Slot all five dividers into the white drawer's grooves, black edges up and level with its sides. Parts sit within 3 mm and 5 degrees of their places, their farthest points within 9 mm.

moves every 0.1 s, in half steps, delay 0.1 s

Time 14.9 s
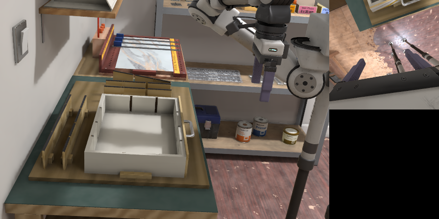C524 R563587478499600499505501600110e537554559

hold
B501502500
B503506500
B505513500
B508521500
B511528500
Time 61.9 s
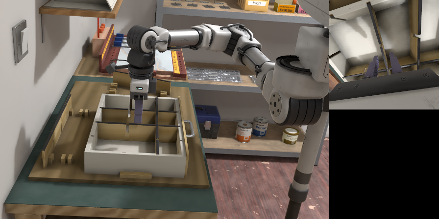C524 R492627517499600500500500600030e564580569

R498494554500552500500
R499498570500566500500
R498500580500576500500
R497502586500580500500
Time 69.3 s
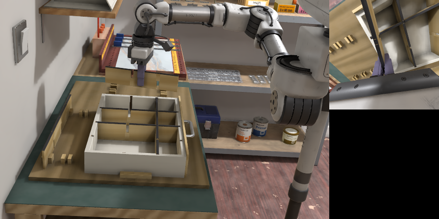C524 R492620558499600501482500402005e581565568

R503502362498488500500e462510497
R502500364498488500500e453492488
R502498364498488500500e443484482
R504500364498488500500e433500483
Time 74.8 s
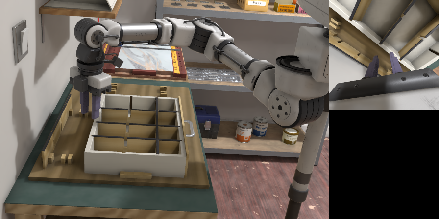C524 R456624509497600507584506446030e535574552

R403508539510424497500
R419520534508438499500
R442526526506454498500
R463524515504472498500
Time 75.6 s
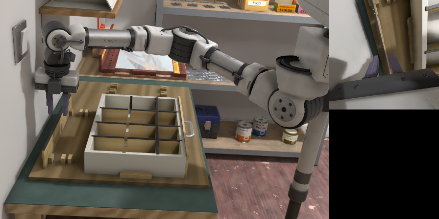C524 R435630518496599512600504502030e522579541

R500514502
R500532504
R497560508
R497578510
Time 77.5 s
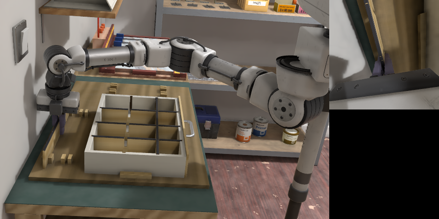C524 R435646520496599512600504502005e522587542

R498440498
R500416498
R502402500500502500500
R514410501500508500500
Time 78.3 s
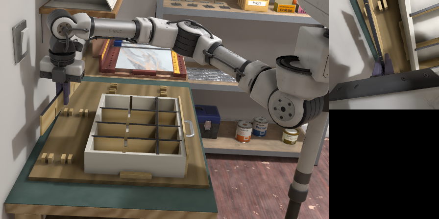C524 R440621520497599512599504489005e526574543

R628500506498580498500e579490564
R634502504498586498500
R632502504498588496500
R614502503498588496500
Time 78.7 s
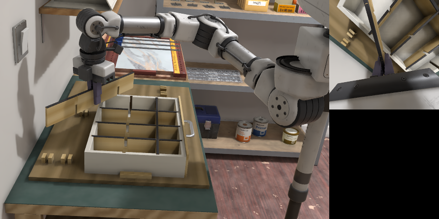C524 R464620521503599511581504441005e541572556

R592500501498588496500
R562500501498588498500
R536500499498588498500
R516500497498588498500
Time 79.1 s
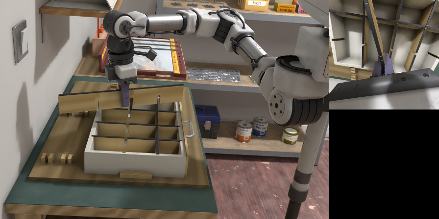C524 R483620521510599506532502405005e555568562

R506500496498586500500
R500500498498586500500
R498500498498586500500e512500505
R498500498500586500500e509518511
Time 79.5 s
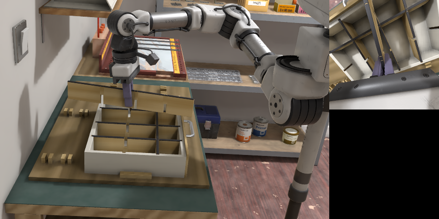C524 R485620520511599498473501404005e559564562

R498500498500586500500
R498500498500586500500e518498505
R498498498498588500500e517508509
R498504498498584500500
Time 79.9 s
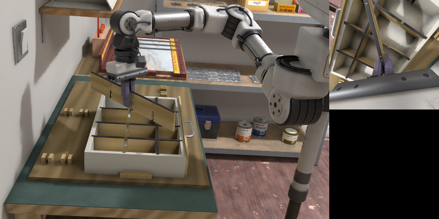C524 R485620520508599491423500436005e561565564

R498510500500576500500
R498522500500562500500e516492501
R500536500500546500500e510506505
R500542500500528500500
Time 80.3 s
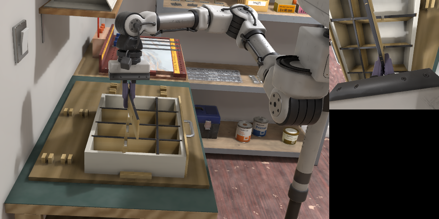C524 R485622520501599488401500484005e565565565

R500532502500514500500
R500518500
R500508500
hold
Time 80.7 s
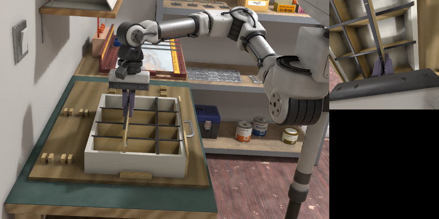C524 R485629520500599487400500498005e565567566

hold
hold
R500500500502500500500
R500502500
R500508500
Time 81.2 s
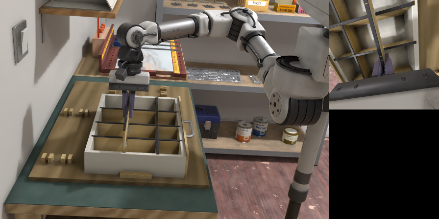C524 R484630520500599488400500498005e565567565

R500516500
R500530500
R502542500
R500550500
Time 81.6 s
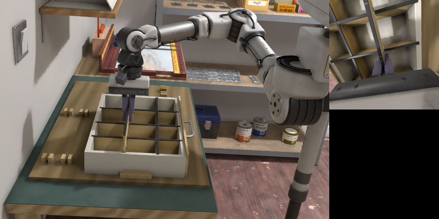C524 R485634520500599488400499498005e565568566

R500552500
R500550500
R500548500
R500534500
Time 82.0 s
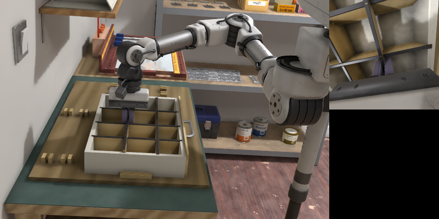C524 R485643520500599488400500498005e564572567

hold
R500512500
R500506500
R500504500
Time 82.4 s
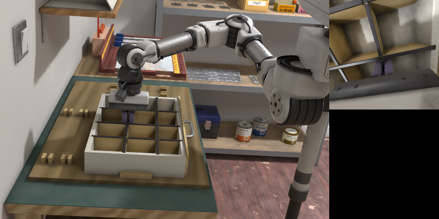C524 R485644520499599488400499498005e563573567

hold
hold
R500504500500500500525
hold
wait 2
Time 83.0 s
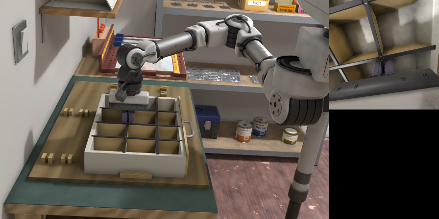C524 R485645520500599488400499498012e563573567

hold
hold
R500494500
R500486500
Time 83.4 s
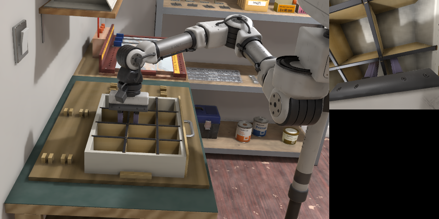C524 R485645520500599488400499498030e563573567

R500466500
R500438500
R502404500e513464493
R510374499e514478497
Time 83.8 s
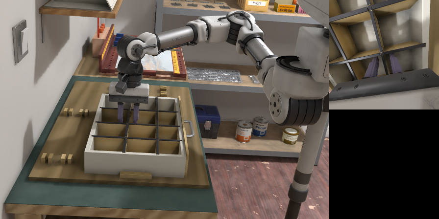C524 R485636520500599488400499498030e564570566

R526362498e526476498
R548366502e542466497
R562386501e554458496
R568416501e560466499
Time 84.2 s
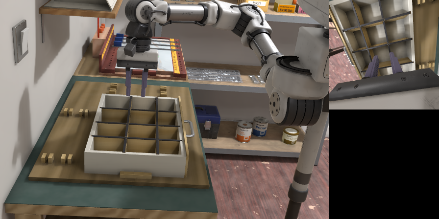C524 R491609520499599489400499498030e570564565

R558450500
R540476501
R522492500
hold
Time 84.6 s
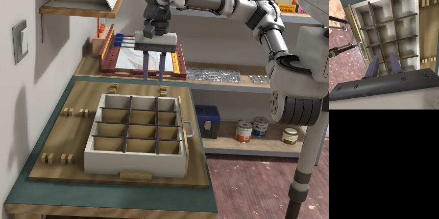C524 R502600520499599489400499498030e580559565

hold
hold
hold
hold
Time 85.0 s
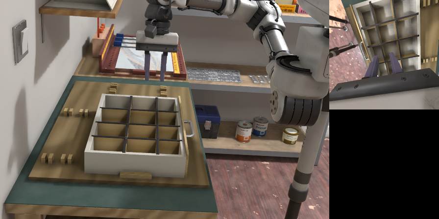C524 R502600520499599489400499498030e581559565

hold
hold
hold
hold
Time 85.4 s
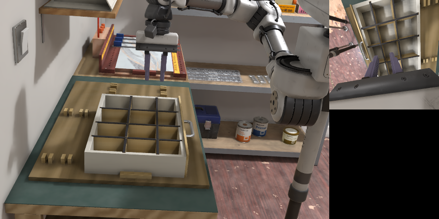C524 R502600520500599489400499498030e581559565

done
